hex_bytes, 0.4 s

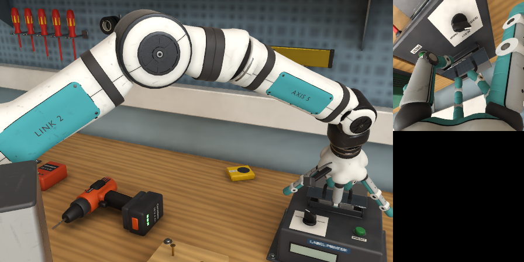R 333 457 767, 16 91 37, 36 -40 84, 42, tips 0 -29 147, 111 -36 131, 17 23 146, -17 23 146, -111 -36 131. Camera 629, 0 37 93, 100 0 0

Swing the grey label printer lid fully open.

7F797B8587B97ED7F6BBE800800800800800800800800800800800800800800800
